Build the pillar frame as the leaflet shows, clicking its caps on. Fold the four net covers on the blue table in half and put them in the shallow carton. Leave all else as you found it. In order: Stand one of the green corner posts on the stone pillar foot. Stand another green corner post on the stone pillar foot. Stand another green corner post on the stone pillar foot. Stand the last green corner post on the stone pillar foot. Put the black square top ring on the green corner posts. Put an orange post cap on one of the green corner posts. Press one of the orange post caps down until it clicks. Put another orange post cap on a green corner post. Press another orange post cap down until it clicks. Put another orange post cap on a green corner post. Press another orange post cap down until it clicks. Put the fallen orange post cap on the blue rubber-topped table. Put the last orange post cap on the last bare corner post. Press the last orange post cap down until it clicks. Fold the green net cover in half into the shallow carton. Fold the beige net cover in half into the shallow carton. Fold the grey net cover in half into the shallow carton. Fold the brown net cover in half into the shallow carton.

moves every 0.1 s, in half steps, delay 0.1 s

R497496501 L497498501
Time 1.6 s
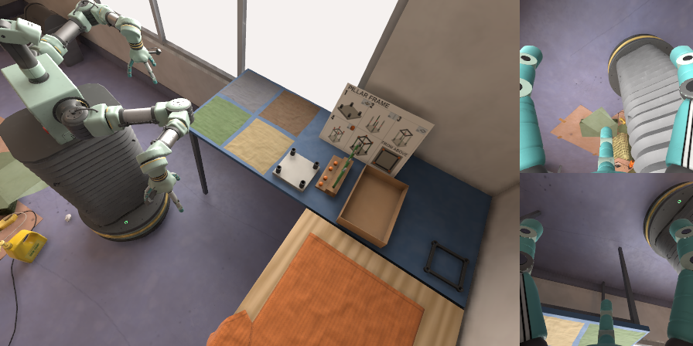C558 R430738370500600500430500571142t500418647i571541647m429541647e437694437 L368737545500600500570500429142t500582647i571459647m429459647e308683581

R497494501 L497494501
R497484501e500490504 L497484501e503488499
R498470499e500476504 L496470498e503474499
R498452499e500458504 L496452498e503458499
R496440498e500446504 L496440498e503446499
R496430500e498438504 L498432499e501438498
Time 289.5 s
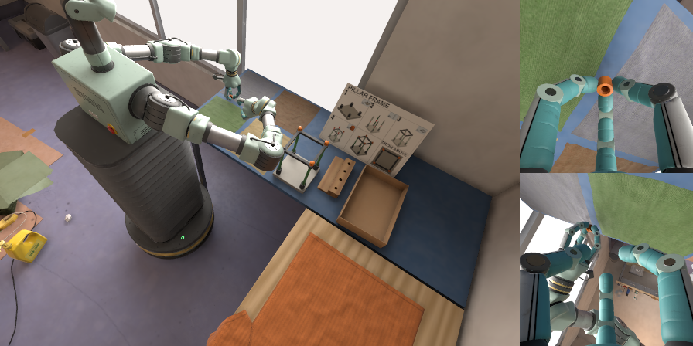C558 R498736493461565565414499449037t500471646i522513646m478513646e521684385 L480761538499600500458500591012t500515646i514489646m493495645e412688525

Rt500501500
hold
Rm499500500
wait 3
R496496500 L495496497
hold
L494496499
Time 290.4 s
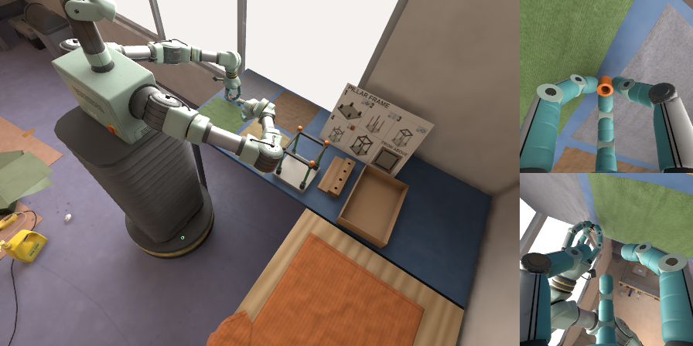C558 R498737493462564567413500450040t500472646i524514647m476514646e520684384 L480762538499600500458500591012t500515646i514489646m493495645e412689524

L494496499
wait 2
L495500497
L496506498
L496510498
L496510498
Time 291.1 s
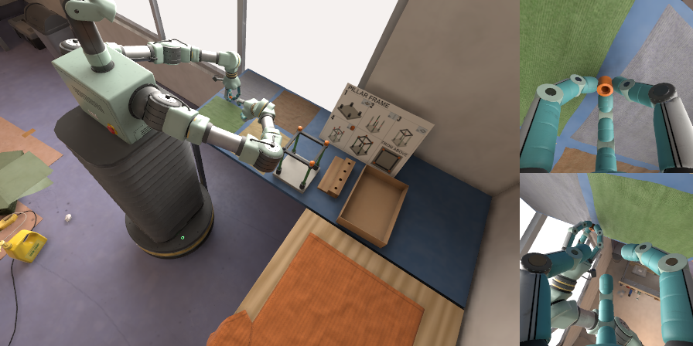C558 R498737493462564567413500450040t500472646i524514647m476514646e520684384 L480763538499600500458500591012t500515646i514489646m493495645e411690524

L495508497
hold
L494504499
hold
hold
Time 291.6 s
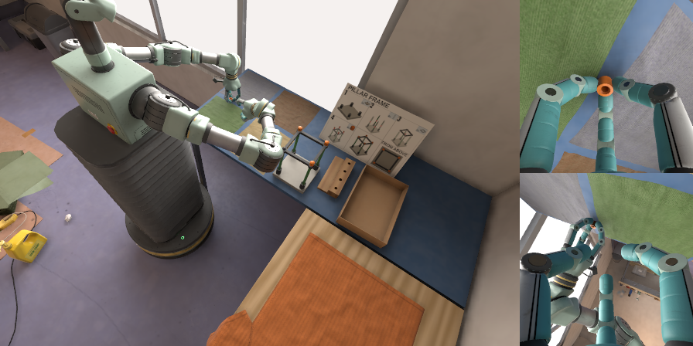C558 R498737493462564567413500450040t500472646i524514647m476514646e520684384 L480765538499600500458500591012t500515646i514489646m493495645e412691523

hold
hold
Lt500498499i498502499m501501500
Lt500501500i499500500m501500500
Lt500502500i501499500m499499500
Lt500503500i503499500m498499500
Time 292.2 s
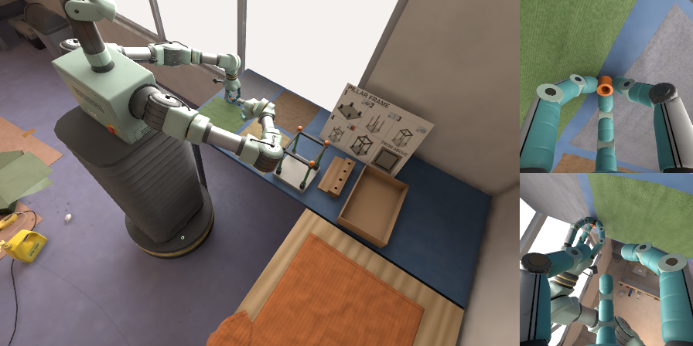C558 R498737493462564567413500450040t500472646i524514647m476514646e520684384 L480765538499600500458500591013t500516646i515489646m492494645e412691523

Lt500503500i504498500m496498500
Lt500505500i505498500m491495500
Li503500500m491495501
Lt500503500m492496501
Li501501501
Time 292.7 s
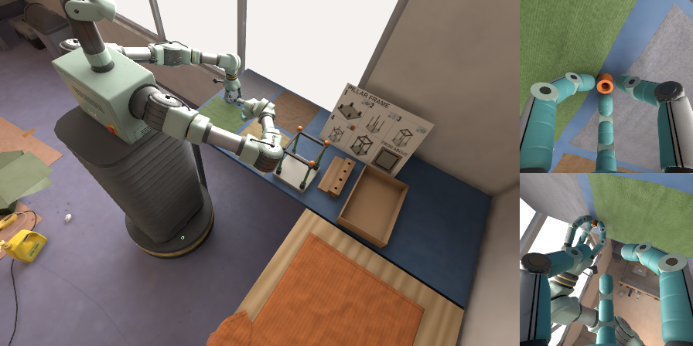C558 R498737493462564567413500450040t500472646i524514647m476514646e520684384 L480765538499600500458500591026t500521646i519487646m485490645e412691523

Lt500501501m497499501
hold
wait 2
L490496497
L486494497
L482492495
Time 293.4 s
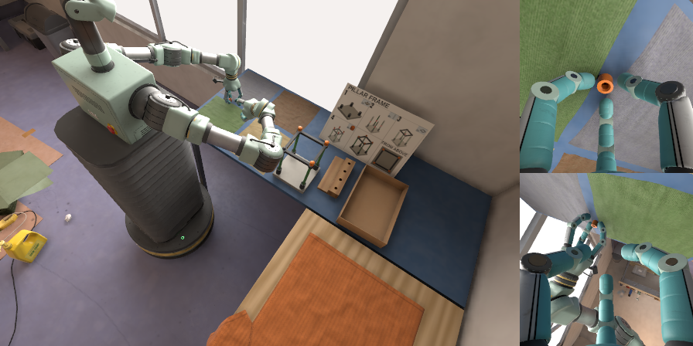C558 R498737493462564567413500450040t500472646i524514647m476514646e520684384 L479765538499600500458500591031t500523647i520488647m480488646e412691523

L482492495
L484492496
hold
hold
hold
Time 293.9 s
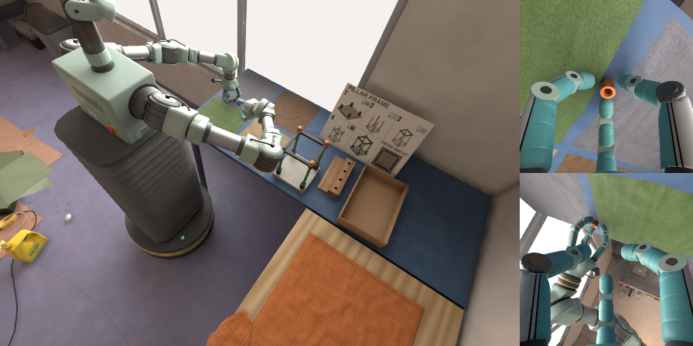C558 R498737493462564567413500450040t500472646i524514647m476514646e520684384 L477765537499600500458500591031t500523647i520488647m480488646e409691526

hold
Lt500494500i495503500m507504500
Lm508505500
Lt500494500i495503500m504503500
Lt500494500i495503500m504503500
Lt500499499i499501499m501501499
Lt500497498i495503497m506504497
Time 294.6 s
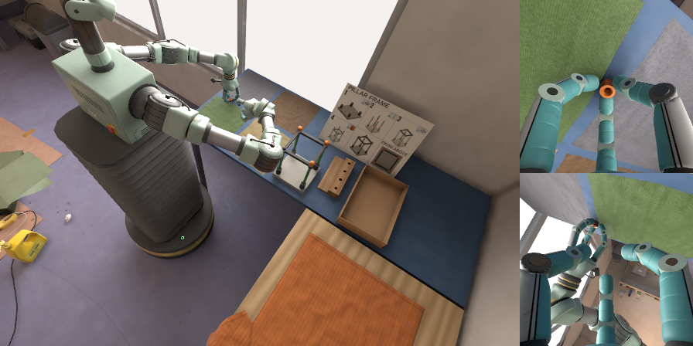C558 R498737493462564567413500450040t500472646i524514647m476514646e520684384 L477764537499600500458500591018t500516647i515491647m486492647e408691527

L496498498t500497498
Lt500496498
hold
hold
R493496501502500501500t500503500i498498500m502499500 L496486498
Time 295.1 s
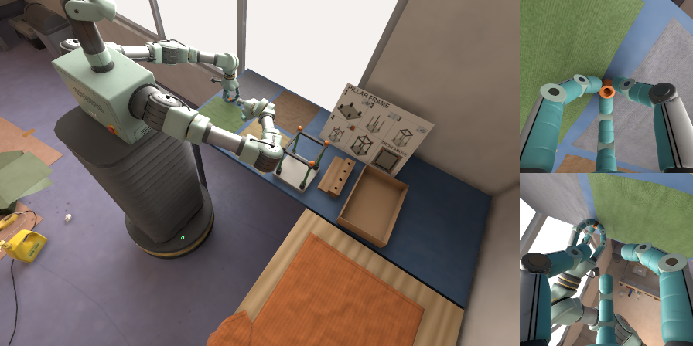C558 R498737493462564567413500450040t500472646i524514647m476514646e520684384 L477765537499600500458500591014t500516646i513493645m488492646e409691526

R489494503504498502500t500503499i496497499m504498499 L496476500
R484492505508496506500t500502500i498499500m502499500 L496468500
R479488505510496507500t500502499i496498499m503498499 L496468500499500497500
R478488507513494509500t500500501i500500501m500500501 L493470496497500494500
R477488506513494509500t500502500i496498499m503498499 L488474493490502488500
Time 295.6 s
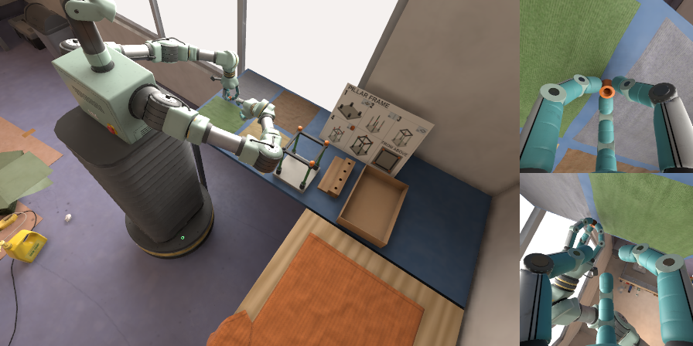C558 R496736493459561568414499449034t500475646i521512646m479512646e520685384 L477761537500600500458500591014t500516646i513493645m488492646e408690528

R476488507513494509500t500500501i501501501m499501501 L480472491484502480500
R476488507513494509500i501501500 L474470489477502474500
R476488507513494509500 L473466488473504470500
R476488507513494509500 L471466487472504467500
R478488507513494509500 L471466487472504467500
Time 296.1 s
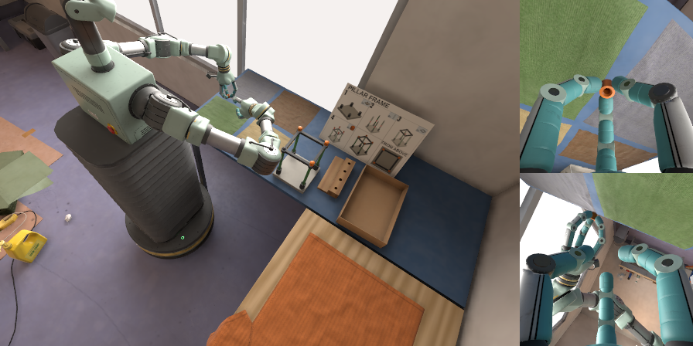C558 R492734495452551571417498445033t500475647i521512647m479513647e519689384 L475756535513599489460515590014t500516646i513493645m488492646e396691537

R478488507513494509500 L472464485472504467500m504505498
R478488507512494511500 L472464485472504467500
R476488507512494511500 L472464485472504467500
R476490507512494511500 L471466487472504467500
R476488507513494509500 L471466487472504467500
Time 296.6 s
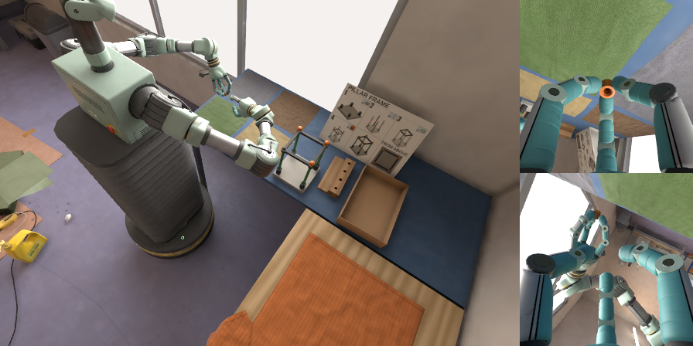C558 R487732497446541573419498441034t500475647i521513647m478513647e518693384 L470749532534589470469541586014t500516646i512493645m487493646e379697544

R476490507513494509500 L471468487472504467500
R478488507513496509500e493524510 L472468485472504467500
R478490507513496509500e492524511 L472468485472504467500
R478488507513494509500 L474468486472504467500
R476488507513494509500 L474466486472504467500
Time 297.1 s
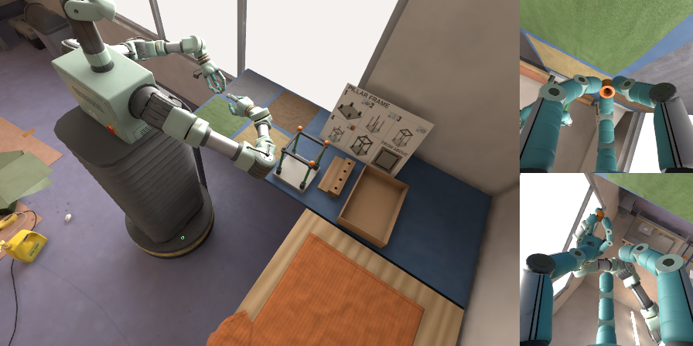C558 R483730498440530574422498438034t500475647i521513647m478513647e516698385 L465742529552571453483563576014t500516646i512493645m487493646e365706545

R476488507515494510500 L474468486472504467500
R476488507514494512500 L472468485472504467500
R478488507512494511500 L472468485472504467500
R478488507512494511500 L474468486472504467500
R477488508513494509500 L474468486472502467500
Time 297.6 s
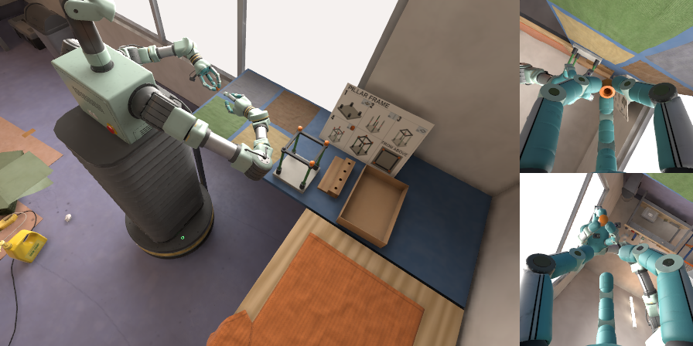C558 R479728500435519574425498434034t500475647i521513647m478513647e513704387 L460735526564547439502578563014t500516646i512493645m487493646e355714542

R476490507513494509500 L474468484472502467500
R476490507513496509500 L474468484472504467500
R477488506513496509500 L474468484472504467500
R477490506513494509500 L476470485474504468500e491534470
R481490506511494508500 L478474486477502472500e494528474
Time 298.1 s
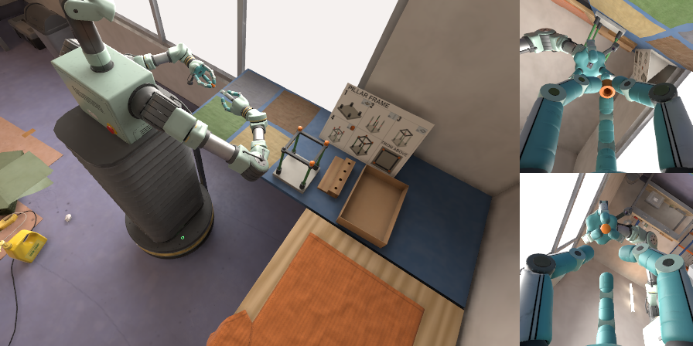C558 R474726502432507573427499432034t500475647i521513647m478513647e510710389 L456728523570519431522586546014t500516646i512493645m487493646e350723535

R483492507510496507500 L484478487483502477500
R480494512 L498486483490502485500t500497499i498502499
R474496518 L513492475
R472496523 L526496468
R473496524 L529496468
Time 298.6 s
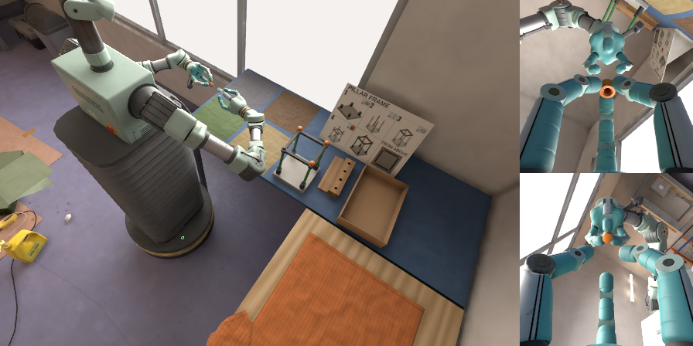C558 R470725504430500571429500430034t500475647i521513647m478513647e508714392 L454724519571500429535587536014t500516646i513493645m488493646e349727531

R480498516 L519498476
hold
hold
hold
L498496499
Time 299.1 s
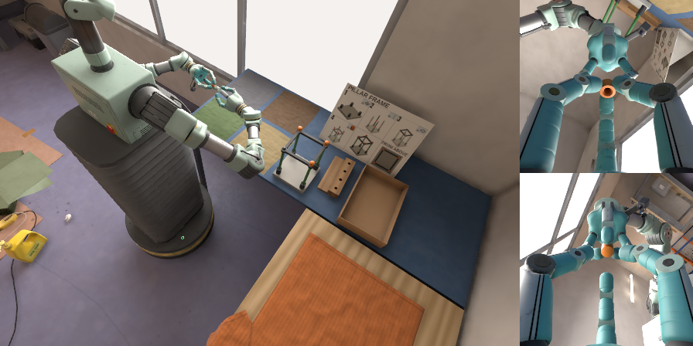C558 R467725507430500571429500430034t500475647i521513647m478513647e507716395 L458724515570500429535587535014t500516646i513493645m488493646e352729529

hold
R494496503
R485496510
R477496517
R473496522
R474496520
R480498516
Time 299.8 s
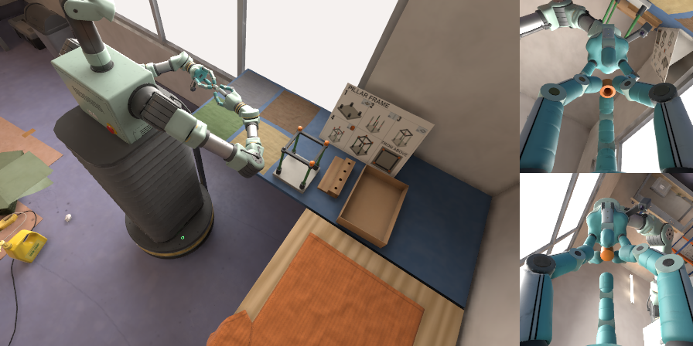C558 R465724509430500571429500430034t500475647i521513647m478513647e507716397 L458724515570500429535587535014t500516646i513493645m488493646e352729529

R484498512
R488498510
R490496506
hold
hold
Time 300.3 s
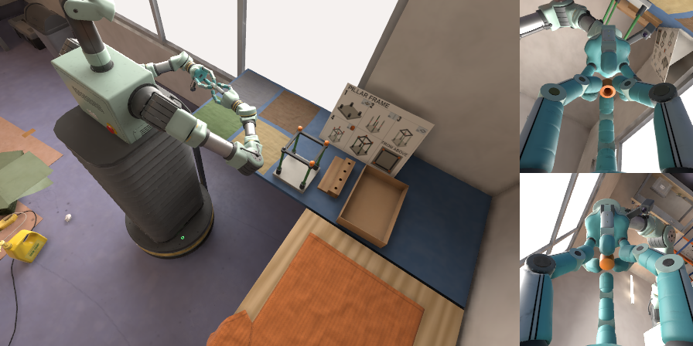C558 R462724512430500571429500430034t500475647i521513647m478513647e506717400 L458724515570500429535587535014t500516646i513493645m488493646e352729529

hold
hold
Rt500509500i493496500m508495500
Rt500503499i498499499m503498499
Rt500506498i493496497m507496497
Rt500506500i496497500m505497500
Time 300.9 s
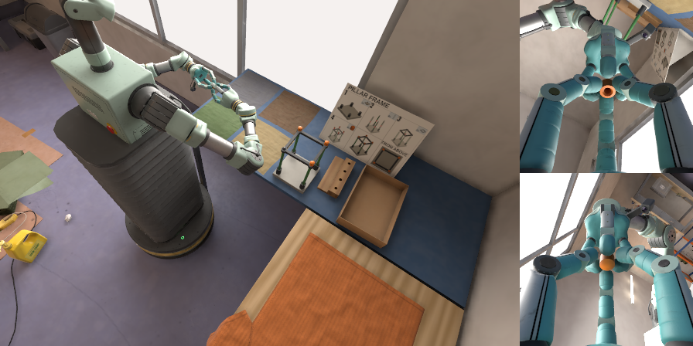C558 R461724512430500571429500430024t500480646i518511646m483510646e506717400 L458724515570500429535587535014t500516646i513493645m488493646e352729529

Rt500504501i498499501m503498501
Rt500503501i499499502m502499501
Rt500503500i497498500m499500500
Rt500502499i498499499m503498499
Rt500503498i496498498m505497498
Rt500503498m506497497
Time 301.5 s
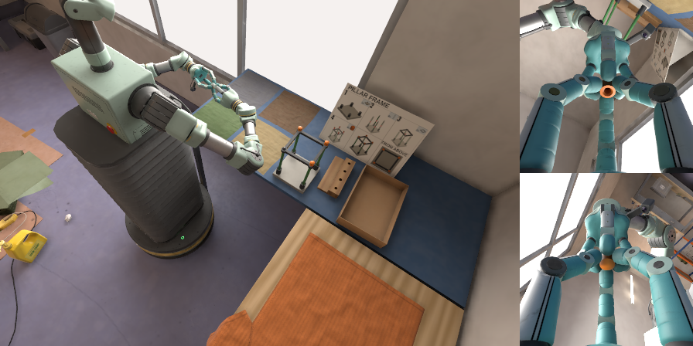C558 R462724512430500571429500430016t500485647i514508647m485508647e506717400 L458724515570500429535587535014t500516647i513493645m488493646e352729529

Rt500504498i496498498m506496497
hold
Rm505497498
hold
hold
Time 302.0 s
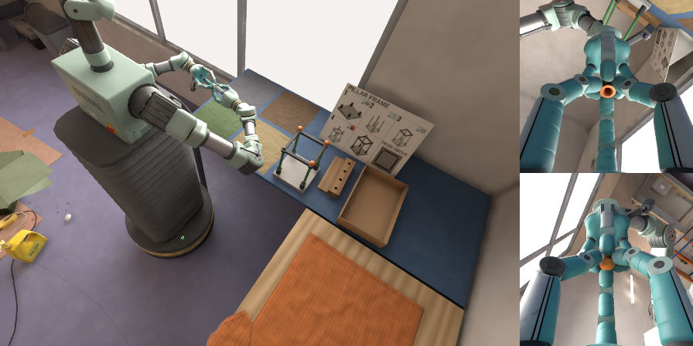C558 R461724512430500571429500430014t500486646i514508646m487508646e506717400 L458724515570500429535587535014t500517647i513493645m488493646e352729529

Lt500498499i499501500m502502499
Lt500499500i500500501m501500500
Lt500502500i501499500m499499500
Lt500503500i503498500m497499500
Lt500504500i504498500m496498500
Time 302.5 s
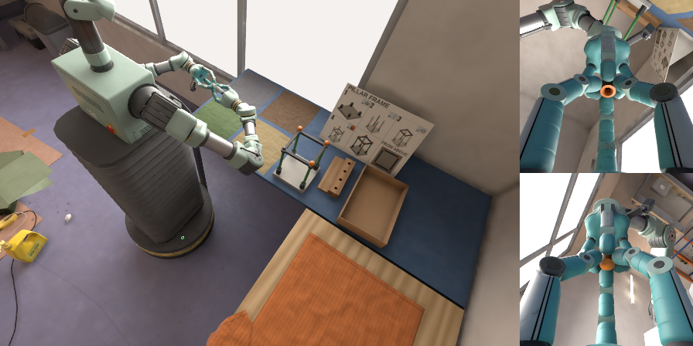C558 R462724512430500571429500430014t500486646i514508646m487508646e506717400 L458724515570500429535587535016t500518647i513493646m487493647e352729529

Lt500507500i508495500m491495500
hold
Li505497501
Li503498501
Lm499499500
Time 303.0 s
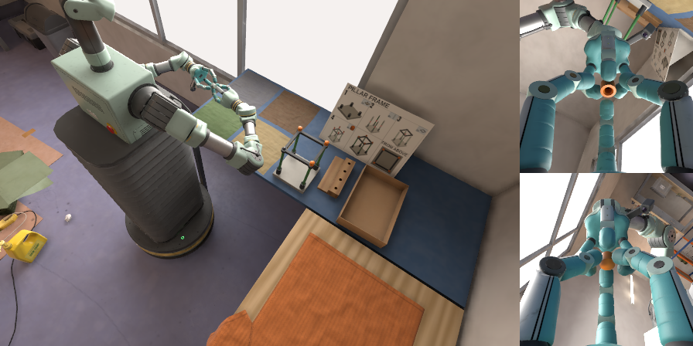C558 R462724512430500571429500430014t500486646i514508646m487508646e506717400 L458724515570500429535587535035t500526647i522488646m478488647e352729529

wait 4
L498500499
hold
hold
hold
R503498495 L490498506t500504500i503498500m497498500
R505498491 L481496515t500512500i511494500m490494500
R509498487 L473496524t500517500i514491500m486492500
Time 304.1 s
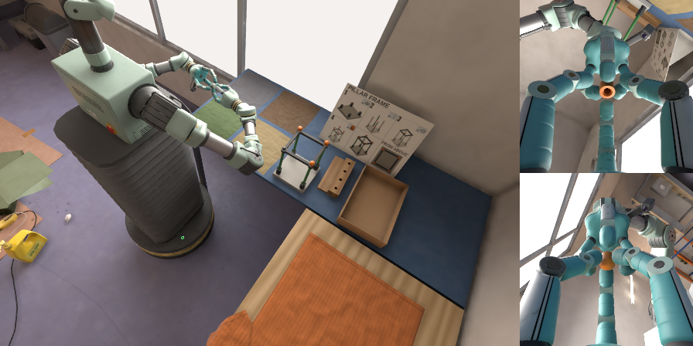C558 R462724512430500571429500430014t500486646i514508646m487508646e506717400 L458724515570500429535587535037t500526647i523487647m477487647e352729529

R510496485498500499500 L472496526i512493500m488493500
R517486477488506498500 L479498518504502500500
R523476469477514497500 L487498507512504502500
R529466463468520496500 L494498499521508502500
R531464460463522496500 L498496495529510504500
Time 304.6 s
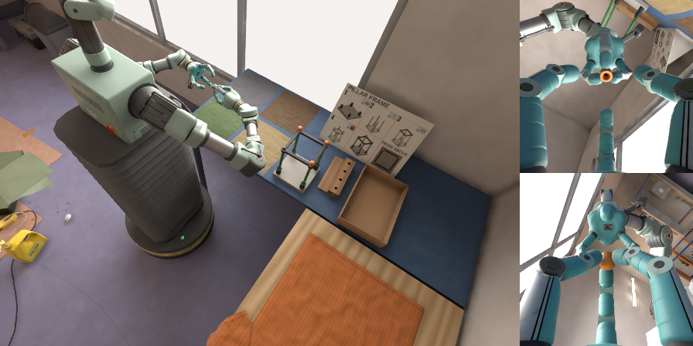C558 R465723509432504573427497432014t500486646i514508646m487508646e509713396 L454724520570502429535586537069t500543647i537479647m463479647e349727531

R531462460463524496500 L498496495533512506500
R531462460463524496500 L498496495536514505500
R531464460463524496500t500504499i496497498m507496497 L496496495536514505500
R531462460463522496500t500505499i495496498 L496496495534514504500
R530462461463522496500t500505498i494496497m508496496e523384478 L496496495534512504500
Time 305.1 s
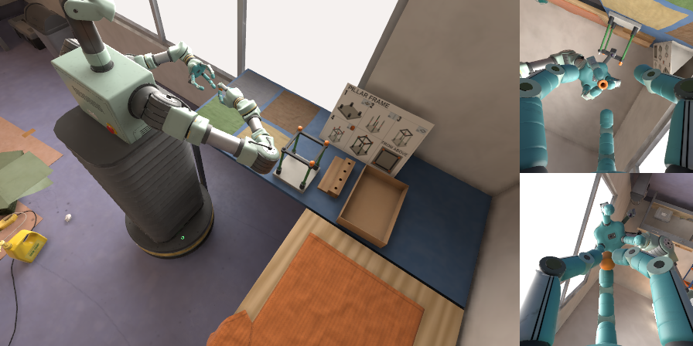C558 R472717501445526579417484447014t500486646i514508646m487508646e519689387 L454725519563521425536577552070t500543647i537479647m463479647e351721536

R528462460462524498500e513402475 L497498494536514505500
R528462460462524498500 L497498494536514505500
R530464461461526497500i494498498m506496497 L497496494536514505500
R530464464462524495500i494497497 L497496494535512507500
R530464464462524495500t500504499i496498498m504496498 L497496494536512505500
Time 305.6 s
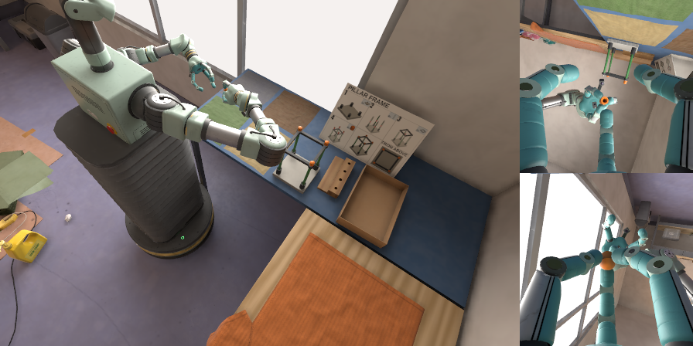C558 R479711493458548577409474467014t500486646i514507646m488508646e522670380 L453725518555541427540564566070t500543647i537479647m463479647e354714541

R530464464463524496500 L497496494536512505500
R530464464463524496500 L497496494536514505500
R530464464462524495500t500504498m505497497 L497498494536514505500
R530464464463524494500 L497498494533514506500
R530464464463524494500 L497498494534514504500
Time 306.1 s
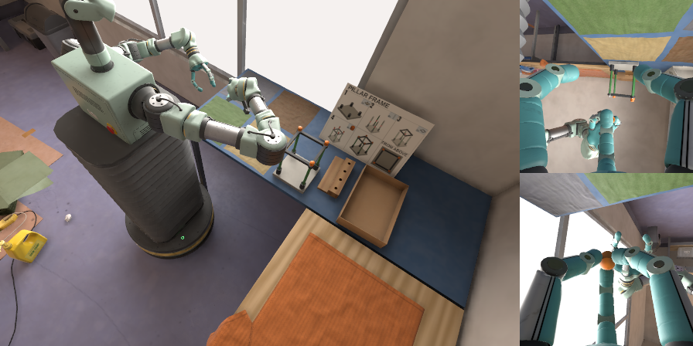C558 R486705485472568568405471490014t500486647i514508646m487507646e521663377 L453726517547560436544547576070t500543647i537479647m463479647e358708545

R529464463462524495500 L497498494536514505500
R529464463462524495500 L498496492536514505500
R530466461463522496500 L498496492536514505500
R542476450468520496500 L498496492536512505500
R555486434472518497500 L498498492536512505500
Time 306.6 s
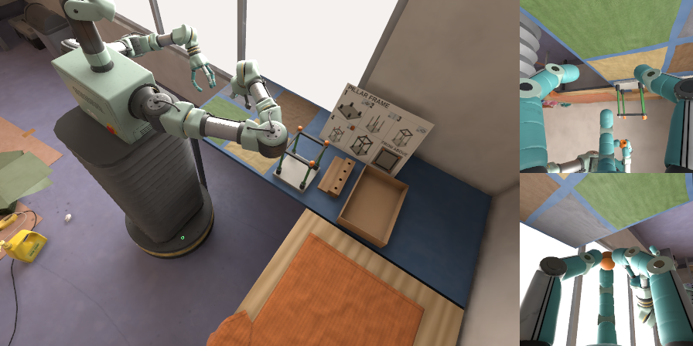C558 R493698477485585551404475514014t500486647i514508646m487507646e522657380 L453726516538577448550530581070t500543647i537479647m463479647e362701548

R566496422474516498500 L498498492534512504500
R569500417477514497500 L496498491533514506500
R571500418477514497500 L497498494529512504500
R573500419479514498500 L496498495523510503500
R573500419477514497500
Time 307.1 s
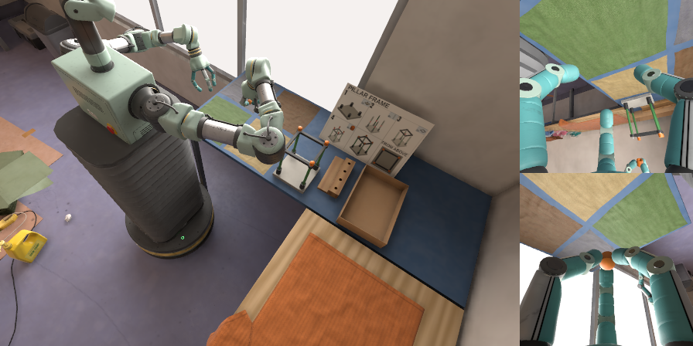C558 R507698462492593536406480529014t500486647i514508646m487507646e519656372 L452727515531588465557512581070t500543647i537479647m463479647e368694550

R573500419477514497500i496499498m505497498 L496496498506502501500
R571500418477514497500
R571500418477514497500t500505498i495498498m506497498
R571500418479514498500t500504498m505497497
R573500419477514497500m506496497
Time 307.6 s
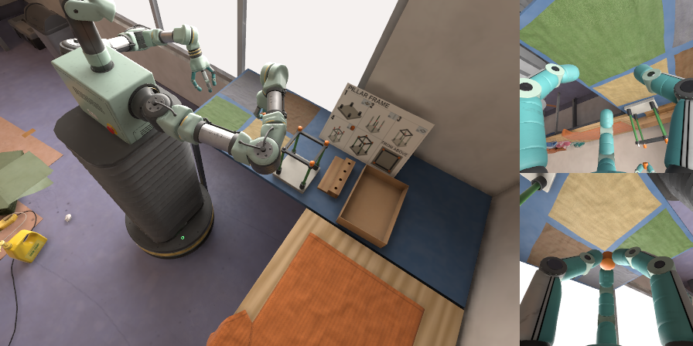C558 R522698445496597522410487541014t500486647i514508646m487508646e516658364 L452727515530591470559507581070t500543647i537479647m463479647e369693550

R573500419477514497500t500505498i494497498m507496497
R573500419477514497500i494496497
R571500418477514497500m507495496
R566502422480512496500
R548510444486508497500t500505497i494497497
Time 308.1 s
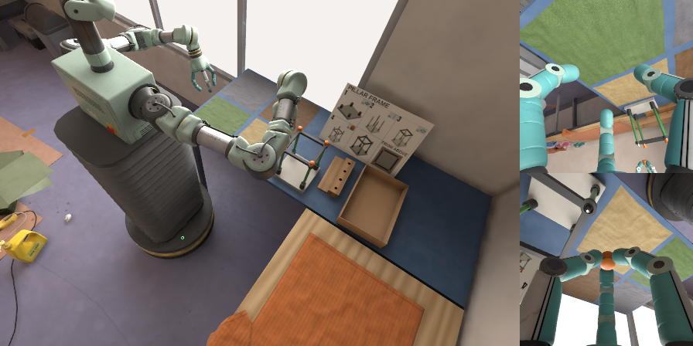C558 R538699428499600507414495551014t500486647i514508646m487508647e514659360 L452727515530591470559508581070t500543647i537479647m463479647e369693550

R525518470t500505498i495498498m506497498
R506524489496502498500t500504498i496499498m505498498
R499526497
R496526500m505497497
R496526500i496498498m505496497
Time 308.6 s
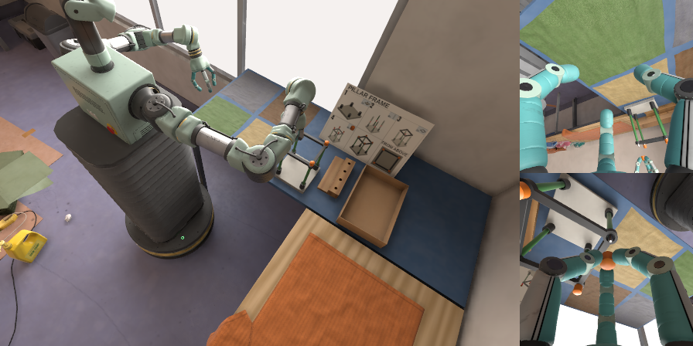C558 R544703420500600500416500554014t500486646i514508646m487508647e513660359 L452727515530591470559508581070t500543647i537479647m463479647e369693550

hold
R497508501500500500500
hold
hold
hold
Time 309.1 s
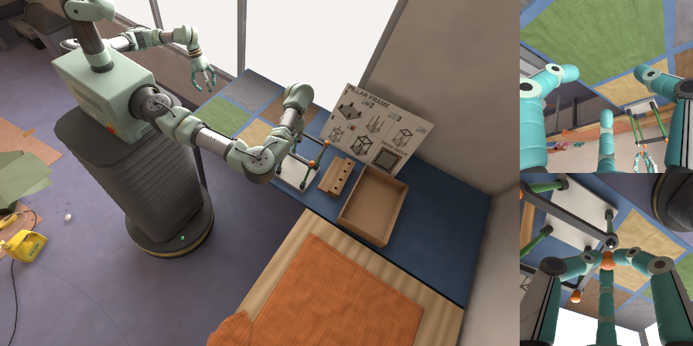C558 R544707421500600500416500554014t500486646i514508646m487508646e513660358 L452727515530591470559508581070t500543647i537479647m463479647e369693550

R496496498
hold
hold
R496496498
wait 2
R495502497
R495506497
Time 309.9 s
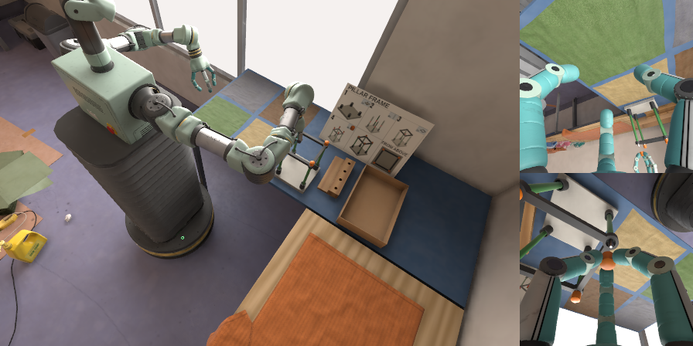C558 R544707420500600500416500554014t500486646i514508646m487508646e513660358 L452727515530591470559508581070t500543647i537479647m463479647e369693550

R493512496
R493514496
R491514495i496497498m506498497
R491514495
R493510496
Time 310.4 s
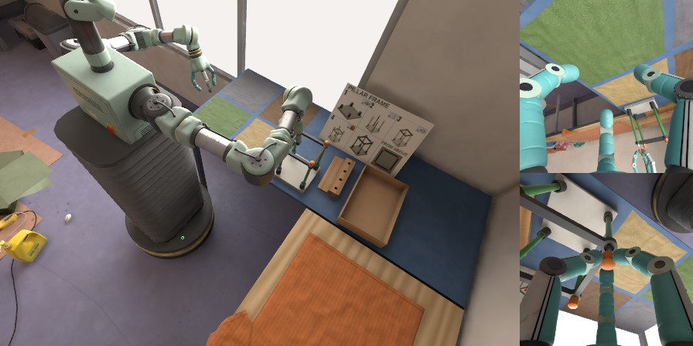C558 R544710420500600500416500554014t500486646i514508646m488508646e512661357 L452727515530591470559508581070t500543647i537479647m463479647e369693550

R495506497
R496506498
R496506498m505496498
R498508499
R498506499
